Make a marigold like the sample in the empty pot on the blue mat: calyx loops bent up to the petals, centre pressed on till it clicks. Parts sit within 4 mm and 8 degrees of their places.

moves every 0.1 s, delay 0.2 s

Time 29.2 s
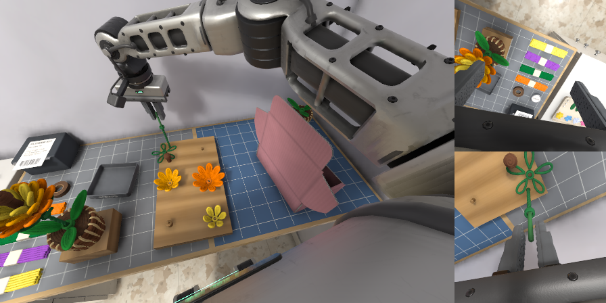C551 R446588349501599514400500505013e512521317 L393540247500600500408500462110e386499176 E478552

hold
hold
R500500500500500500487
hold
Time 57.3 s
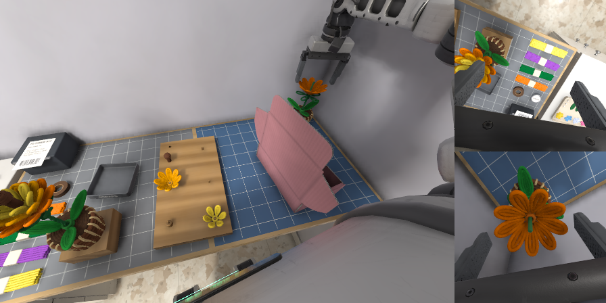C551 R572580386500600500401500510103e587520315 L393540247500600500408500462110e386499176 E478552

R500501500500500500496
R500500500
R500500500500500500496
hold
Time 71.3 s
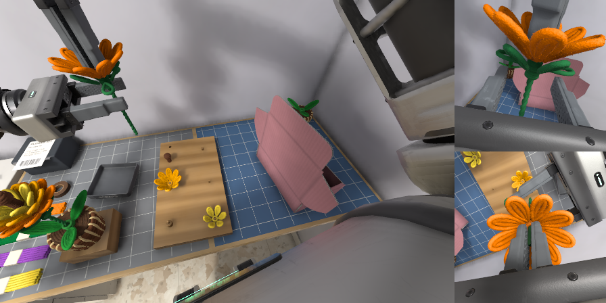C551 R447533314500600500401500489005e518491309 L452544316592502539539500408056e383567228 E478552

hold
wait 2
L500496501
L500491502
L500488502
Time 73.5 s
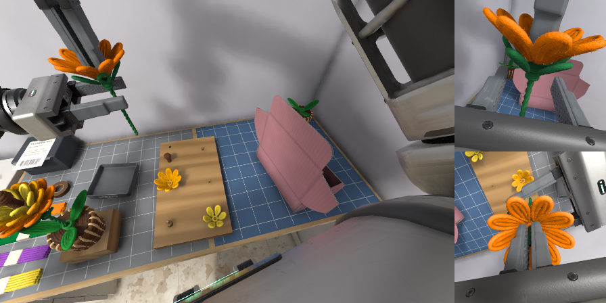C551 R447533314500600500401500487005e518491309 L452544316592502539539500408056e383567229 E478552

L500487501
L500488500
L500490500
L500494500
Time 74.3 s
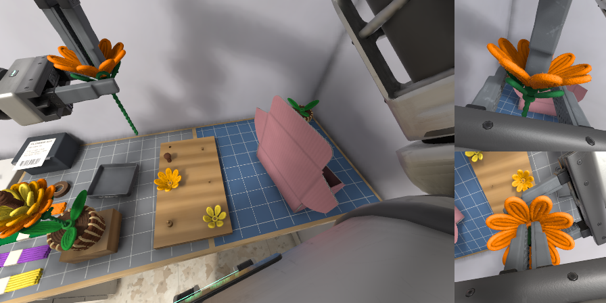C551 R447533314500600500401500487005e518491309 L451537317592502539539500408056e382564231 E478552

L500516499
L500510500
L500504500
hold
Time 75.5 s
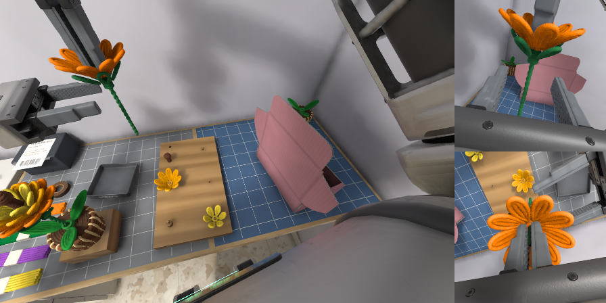C551 R448533314500600500401500487005e518491309 L440544311592502539539500408056e381566223 E478552

R537513526 L464499484
R542515529500499500500e542506515 L474500488
R543515530 L484500493
R544515531 L492499497
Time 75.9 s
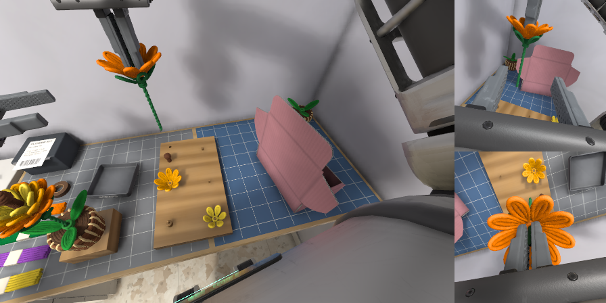C551 R460537323500600500401500486005e529493315 L423544304592502539539500408056e378563214 E478552

R544516531500499500500
R544516531 L500500500
R543515530
R543515530500499499500e533510501
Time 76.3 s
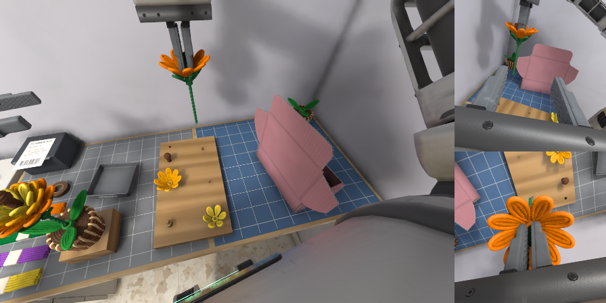C551 R479544336499600500401499485005e547498320 L420543303592502539539500408056e378562212 E478552

R543515530e531510499
R543515531500499500500e530512498
R544516531e528513497
R544515531500499500500
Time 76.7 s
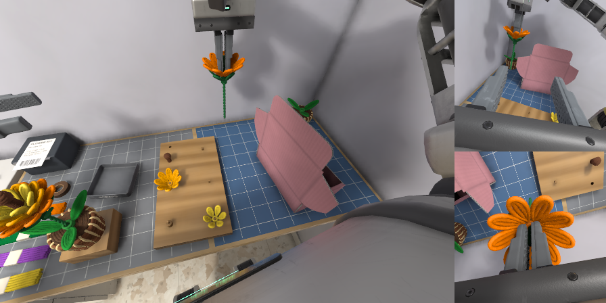C551 R498551349500600500401500484005e562503321 L420544303592502539539500408056e378562212 E478552

R543515530
R543513531
R544512531501499500500
R544509530
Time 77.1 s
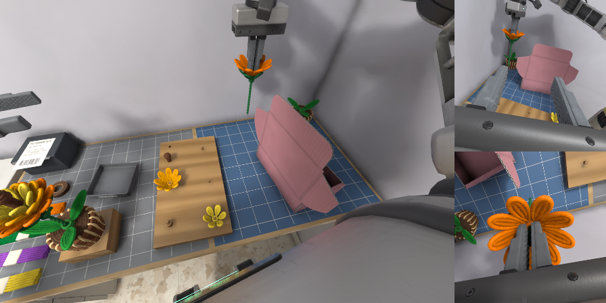C551 R519558364500600499402499482005e575510319 L421543303592502539539500408056e378562212 E478552

R541506529500499499500
R531502522
R520501514
R510500507
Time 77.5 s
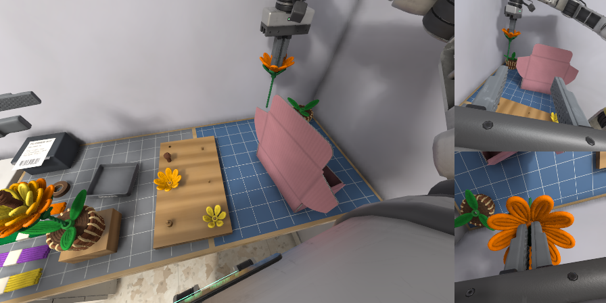C551 R535561375500600499402500481005e578513318 L421543303592502539539500408056e378562212 E478552

hold
hold
hold
hold
R507500502500502501500e504497497
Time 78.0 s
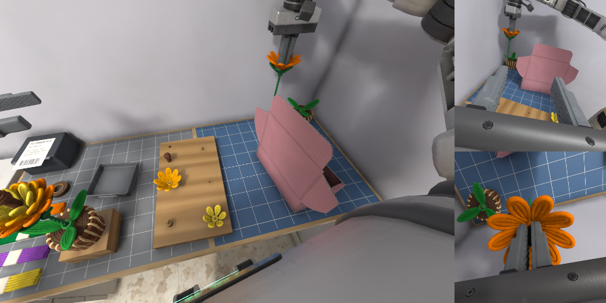C551 R539561378500600500402500481005e578514318 L421543303592502539539500408056e378562212 E478552

R517501504500505500500
R531502507500508500500
R541504509500511500500
R547505511500513500500
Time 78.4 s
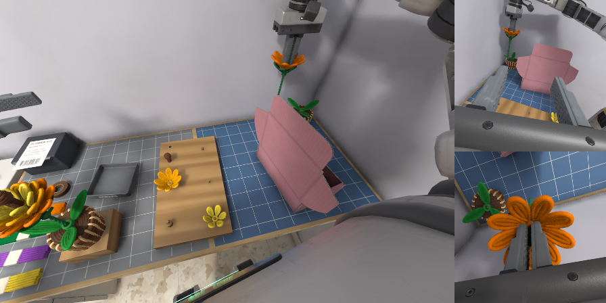C551 R546561380500600500401500487005e581514317 L421543303592502539539500408056e378562212 E478552

R547505511500513500500
R541508509500511499500
R533512507501508499500
R523514505501504500500
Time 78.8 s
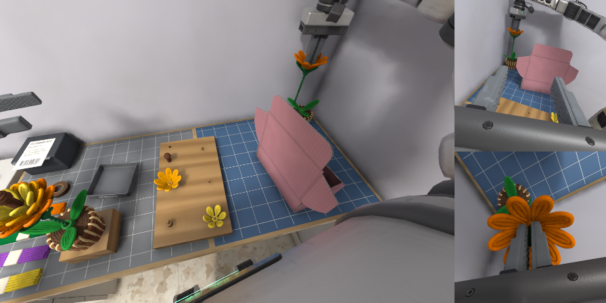C551 R563563384499600500400499504005e585515315 L421543303592502539539500408056e378562212 E478552

R514514504500502500500
R506511502
R501509500
R500509500
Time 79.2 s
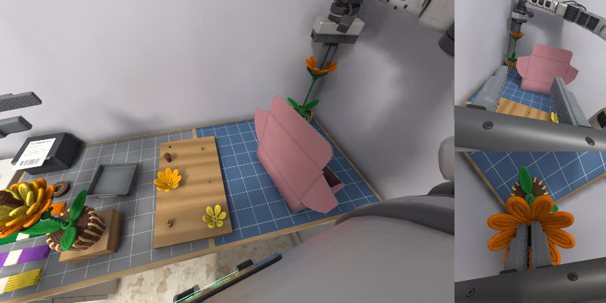C551 R572569386500600500401500510005e587518315 L421543303592502539539500408056e378562212 E478552

R500510500
R499510500
R499508500
R500504500
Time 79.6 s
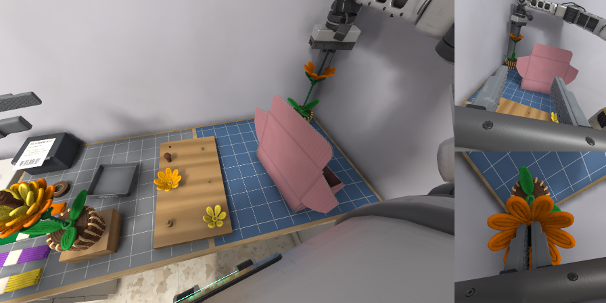C551 R572574385500600500401500510005e587520315 L421543303592502539539500408056e378562212 E478552

R500502500
hold
hold
R500505500
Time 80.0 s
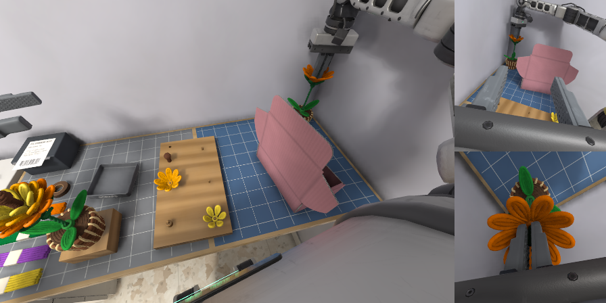C551 R572575386500600500401500510005e587521315 L421543303592502539539500408056e378562212 E478552

R500511500
R500517500
R500520500
R500519500
R500516500
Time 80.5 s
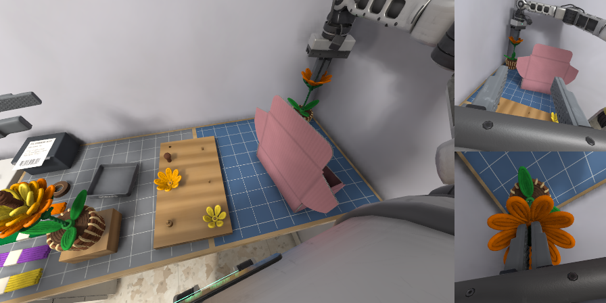C551 R572579386500600500401500510005e587522315 L421543303592502539539500408056e378562212 E478552

R500511500
R500506500
R500503500
hold
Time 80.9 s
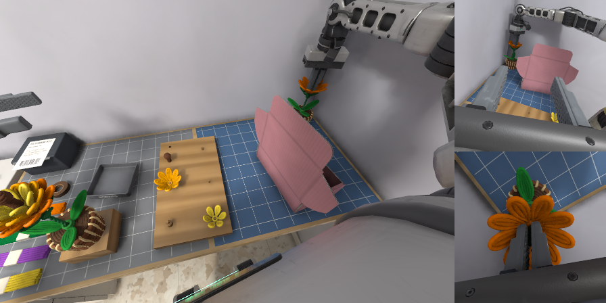C551 R572586386500600500401500510005e587525315 L421543303592502539539500408056e378562212 E478552

hold
R500500500500500500510
R500500500500500500505
hold
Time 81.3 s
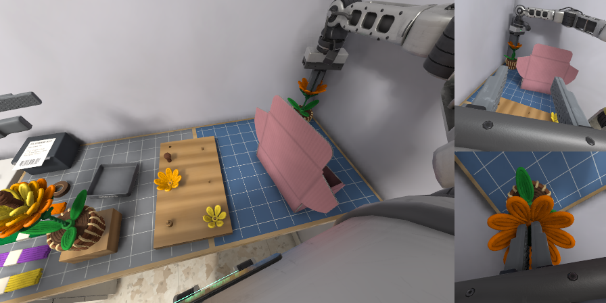C551 R572587386500600500401500510006e587525315 L421543303592502539539500408056e378562212 E478552

hold
R500497500
R500488500
R498478499500500500540e501488497
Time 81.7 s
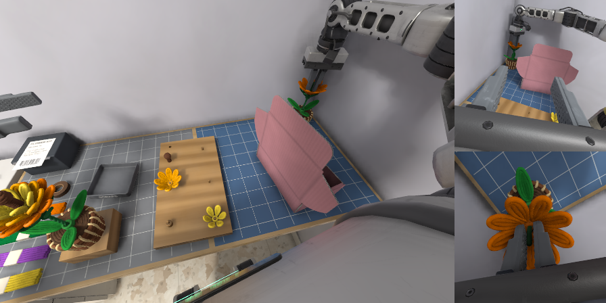C551 R572587386500600500401500510010e587525315 L421543303592502539539500408056e378562212 E478552

R494470497500500500540
R483473493500500500540
R467484488500500500538
R456493485
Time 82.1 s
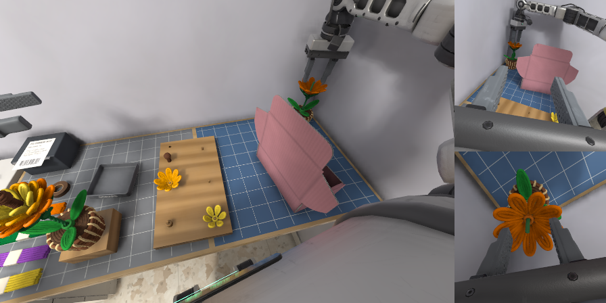C551 R570577385500600500401500510058e588521315 L421543303592502539539500408056e378562212 E478552

R449497484
R446500485
R446503485
R446505485e481495509
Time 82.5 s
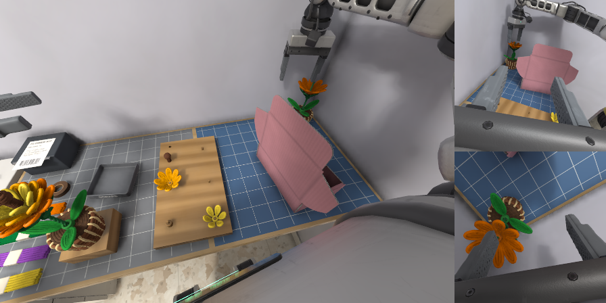C551 R551574378500600500401500510086e587519315 L421543303592502539539500408056e378562212 E478552

R447508484500499501500
R448510483500498501500 L500500500
R449512481
R450513479500498500500
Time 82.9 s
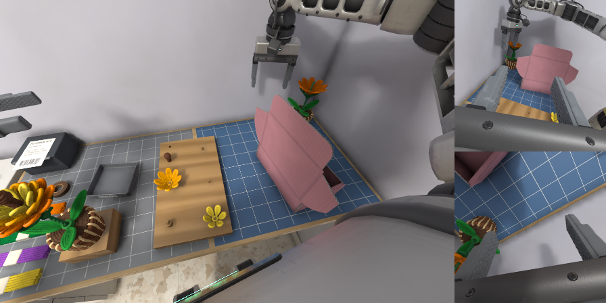C551 R525577371500600500400500509086e576517320 L421543303592502539539500408056e378562212 E478552

R450513478
R452514476
R453515474e471502507
R455516471e469501506
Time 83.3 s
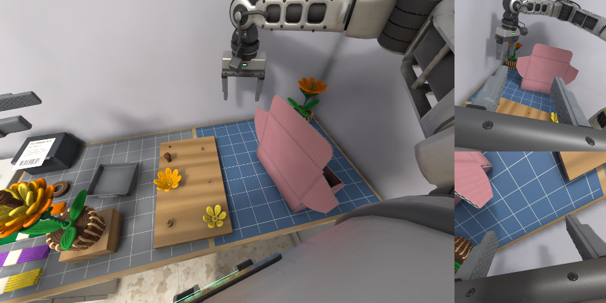C551 R506582362500600500400500507086e568518323 L421543303592502539539500408056e378562212 E478552

R456516470e471503504
R458517468e471505503
R460517466500501500500e469506502
R462518463500502500500e469505500
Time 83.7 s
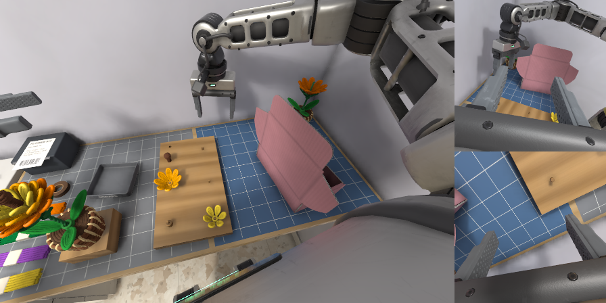C551 R484590348500600500400500507086e551520326 L421543303592502539539500408056e378562212 E478552

R464517461500503501500 Le499498499
R466516460500504501500
R468516458500505500500
R470516457499505500500
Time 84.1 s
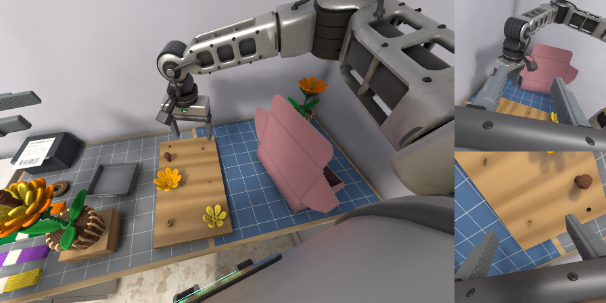C551 R470596334500600501401500511086e541522326 L421543303592502539539500408056e378562212 E478552

R471514457499505501500
R477511462500505501500
R484507472500503500500
R491504485
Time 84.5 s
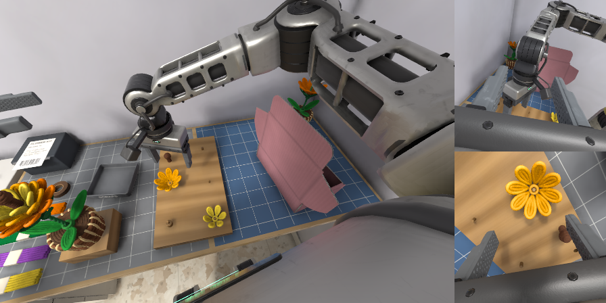C551 R457603315500600500402500518086e527525324 L421544303592502539539500408056e378561212 E478552

R496501495500501500500
R500500499
hold
hold
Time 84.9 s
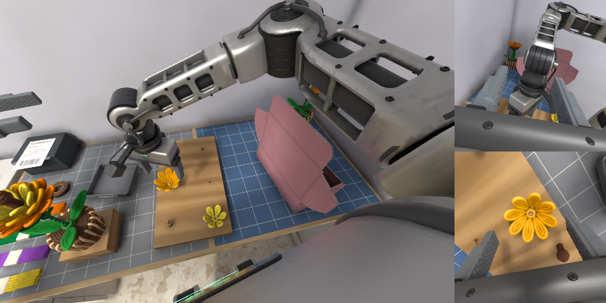C551 R454604310500600500402500521086e521526322 L421543303592502539539500408056e378561212 E478552

R500504501
R499509501
R499516500
R500520500500500500496
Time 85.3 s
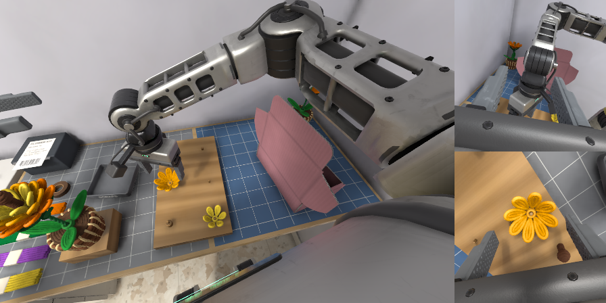C551 R454606310500600500402500521086e521527322 L421543303592502539539500408056e378561212 E478552

R500517501
R500511501
R500506500500501500496
hold
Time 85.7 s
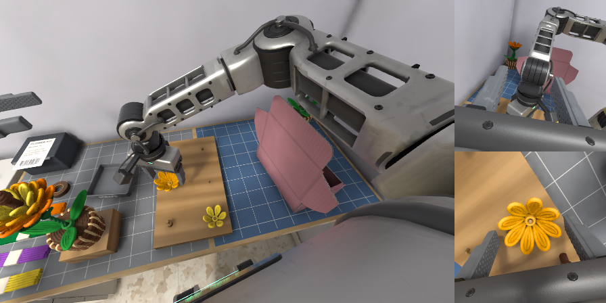C551 R454613310500600500402500521082e520532321 L421543303592502539539500408056e378561212 E478552

R500500500
R500500500500500500496
hold
R500500500500500500496
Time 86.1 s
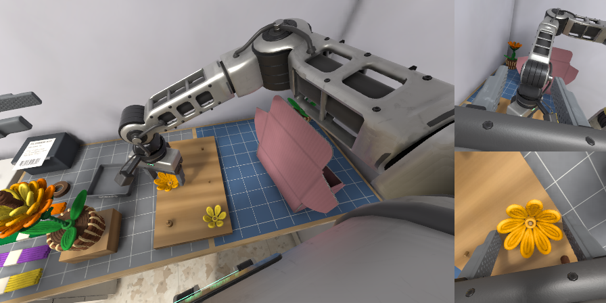C551 R454614310500600500402500522074e520532321 L421543303592502539539500408056e378561212 E478552

hold
R500498500500500500496
R500491500
R501482501500500500505
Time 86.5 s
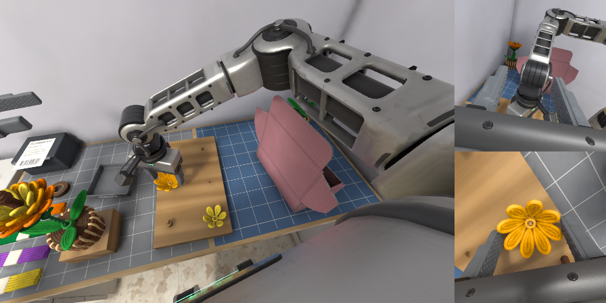C551 R454614310500600500402500522074e520532321 L421543303592502539539500408056e378561212 E478552

R505469503
R510460507500499500500
R521463517500498500500
R532470526500498500500
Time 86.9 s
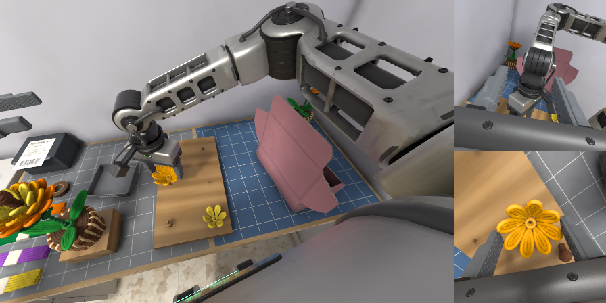C551 R455604311500600500402500521073e522528322 L421543303592502539539500408056e378561212 E478552

R537474531499498500500
R538475533500498499500
R537476534500497499500
R537476534e537488499
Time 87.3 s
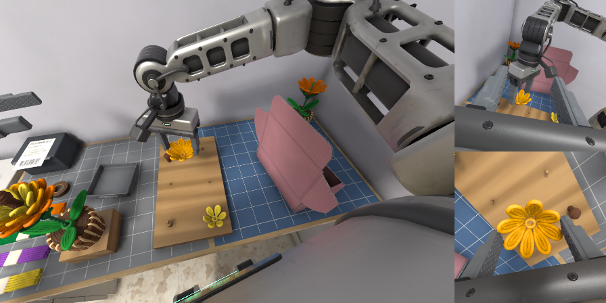C551 R469590322499600500402499518073e537520325 L421543303592502539539500408056e377561212 E478552

R538475533500498500500e535489497
R538475532500497500500e535490495
R538475532
R539476532500498499500
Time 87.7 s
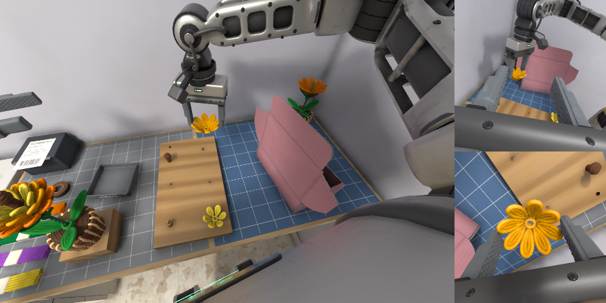C551 R487578338499600500401499514073e558514325 L421544303592502539539500408056e378561212 E478552

R541478531500498499500
R542480530
R545483528501499500500
R547487526501498500500
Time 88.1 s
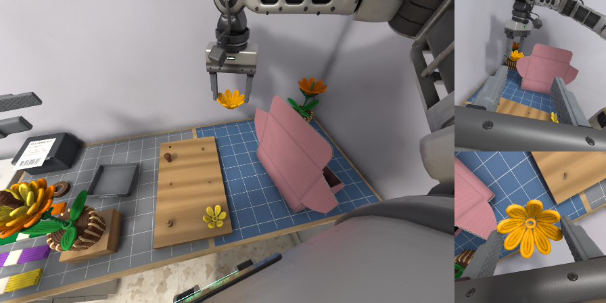C551 R502570350500600499401500512073e567513322 L421544303592502539539500408056e378561212 E478552

R550493523e528502488
R551497520e527502487
R553501517e526505487
R554504514e526507486
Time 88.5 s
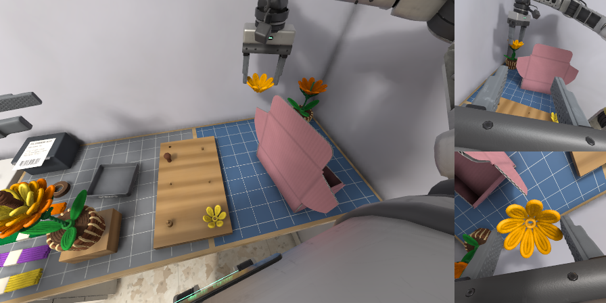C551 R526565362499600500400499510073e583513316 L421543303592502539539500408056e378561212 E478552

R553508511
R549509508
R538508505
R525505503
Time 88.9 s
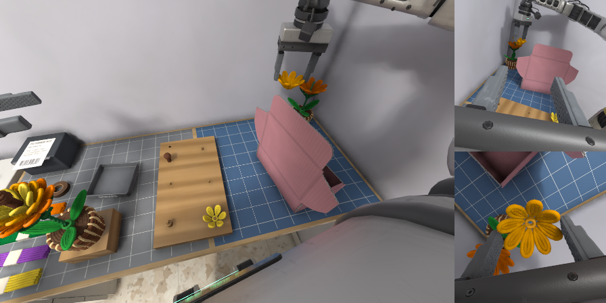C551 R546567366499600500400499510073e591516311 L421543303592502539539500408056e377561212 E478552

R511502502
R503501501
hold
hold
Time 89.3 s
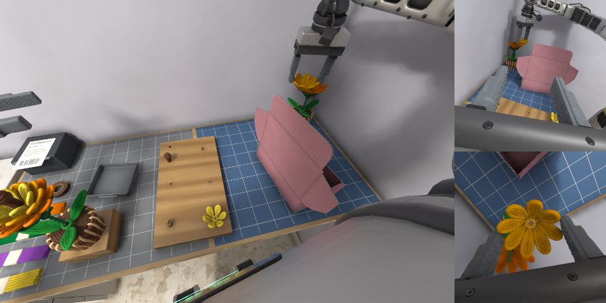C551 R555569367500600500400500510073e596518308 L421543303592502539539500408056e377561212 E478552

R505500505
R511501512
R518502520
R524503526
R526503528
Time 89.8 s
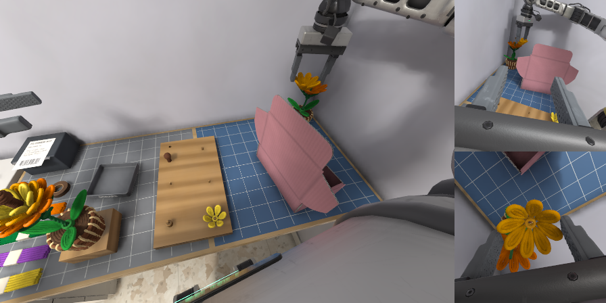C551 R558569370500600500400500510073e596519308 L421543303592502539539500408056e378561212 E478552

R526502528
R521502523
R514502516
R507504508
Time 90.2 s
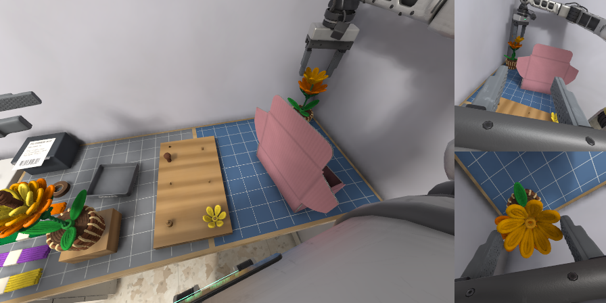C551 R569570383499600500400499510073e589519314 L421543303592502539539500408056e377561212 E478552

R502506503
R500509500
R500512500
R500515500
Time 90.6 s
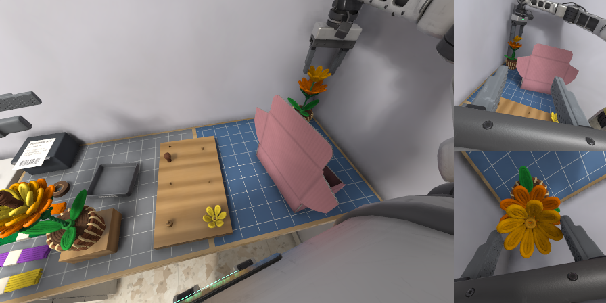C551 R572572386500600500400500510073e587520315 L421543303592502539539500408056e378561212 E478552

R500518500
R500515500
R500509500
R500504500
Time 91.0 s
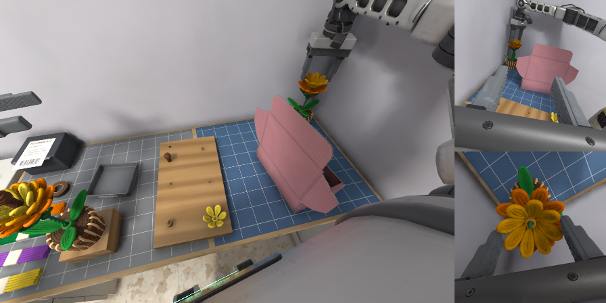C551 R572578386500600500400500510073e588522315 L421543303592502539539500408056e378561212 E478552

hold
hold
hold
R500500500500500500510
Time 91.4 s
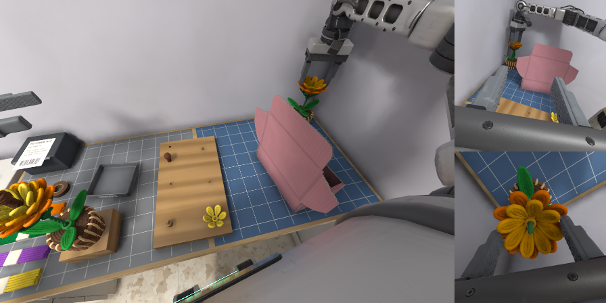C551 R572581386500600500400500510073e588523315 L421543303592502539539500408056e378561212 E478552

R500500500500500500509
hold
hold
R500495500
R499487500e500493498
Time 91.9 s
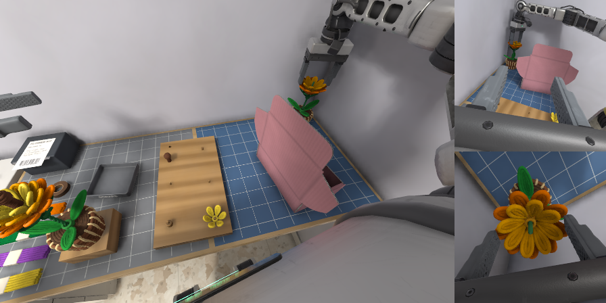C551 R572581386500600500400500510082e588523315 L421543303592502539539500408056e378561212 E478552

R494480494500501500496e504489496
R486477484500502500500e511489491
R477476475500503500496e516492487
R469477468500504500500e515493488
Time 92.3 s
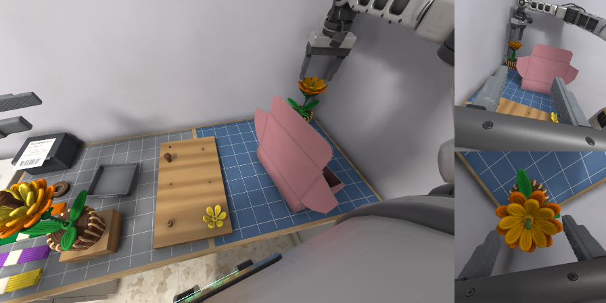C551 R570575384500600500401500511078e588521314 L421544303592502539539500408056e378561212 E478552

R465477465500505500496e512492489
R464477464499505500500e508491491
R463477464499505501496
R462477464499506501500
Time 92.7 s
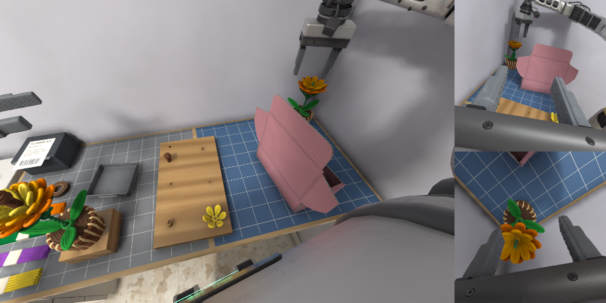C551 R557565370500600501401500517070e595517309 L421543303592502539539500408056e378561212 E478552

R461478464499507500500
R460480464499507500500
R460485464499507500500
R461490462500508500500
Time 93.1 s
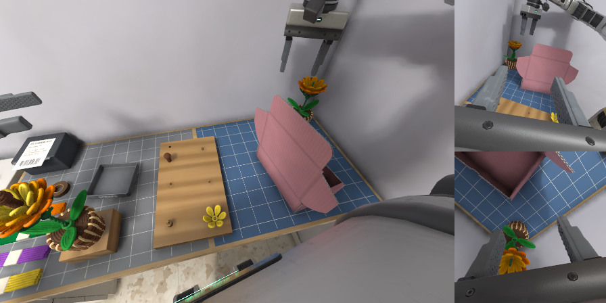C551 R541555355500600501403500526066e595514308 L421543303592502539539500408056e377561212 E478552

R461497461500508500500e488488505
R462506460499507501500e487489506
R466516461499506501500
R470526461499504500500
